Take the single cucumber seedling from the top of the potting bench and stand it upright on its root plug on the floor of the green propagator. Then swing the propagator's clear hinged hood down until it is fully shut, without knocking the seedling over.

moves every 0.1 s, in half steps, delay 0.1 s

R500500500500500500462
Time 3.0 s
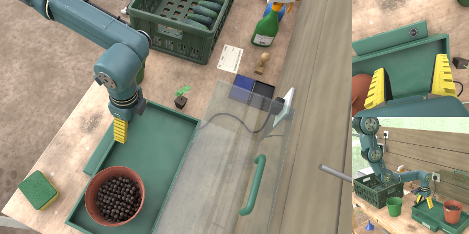C562 R473654328500600500539500592092e419579376

R503494506499492499500
R507486513497480497500
R513480521494462494500
R518474530490444493500
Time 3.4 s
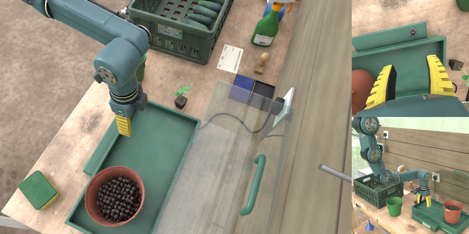C562 R474652329502600498529501596060e418580378

R520472537487432493500
R521474538484424493500
R521480538483422494500
R521486538482424496500
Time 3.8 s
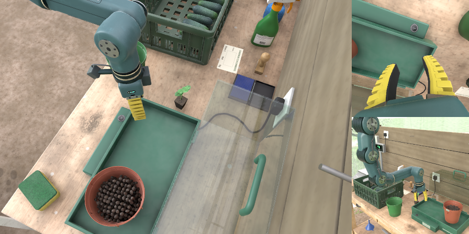C562 R478647336509599492484510598054e411581382

R521490538480424497500
R520492537477424497500
R520496537476424499500
R520500537476426501500
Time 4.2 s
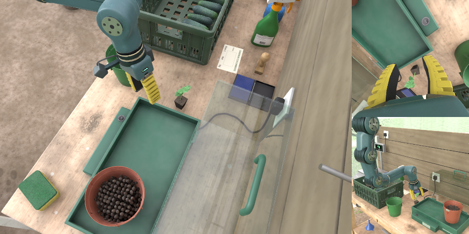C562 R483644346519597483429526565054e405581385

R521502535472426503500
R520504537470426504500
R520508537469428506500
R521512535467428507500
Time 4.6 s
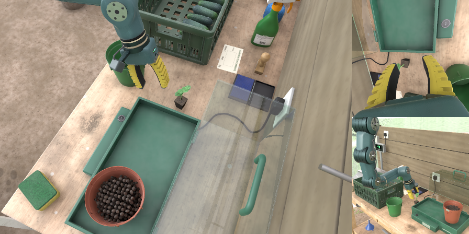C562 R488645354528593476406531510054e400581386

R521518535466430508500
R524522535463430508500
R524528533465432510500
R521534530463438511500
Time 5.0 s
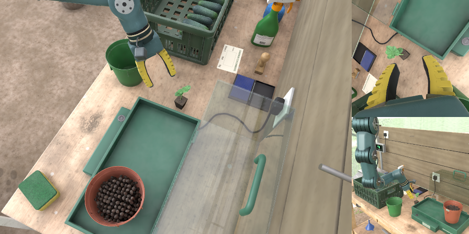C562 R493649362537588468414519453054e399581386

R521532524469450508500
R514530517479464507500
R507518507487480504500
R503506503496492501500
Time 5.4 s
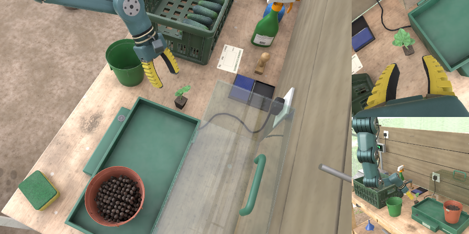C562 R496655366542583464433502426054e403582386

R500502500
hold
hold
hold
R507512496
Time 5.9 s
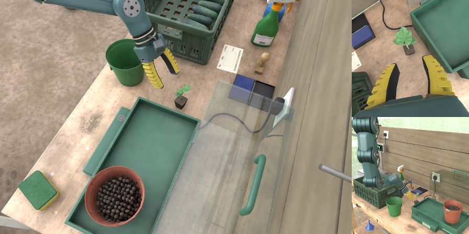C562 R497656366543583464436500423054e403582386

R516526487500502500500
R527544479
R534558475500504500500
R533560476
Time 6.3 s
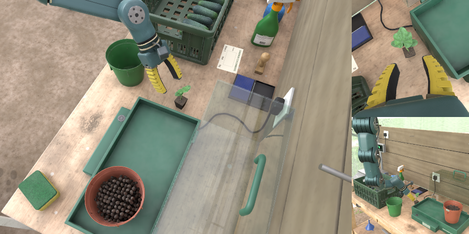C562 R500662364542583464435500424054e409582387

R528552477
R518538482
R513524490
R504514496
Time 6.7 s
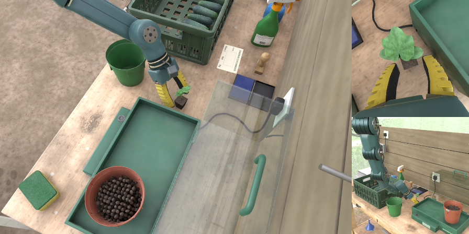C562 R506673359542583463434500425054e425579387

hold
hold
R499500501500500500473
hold
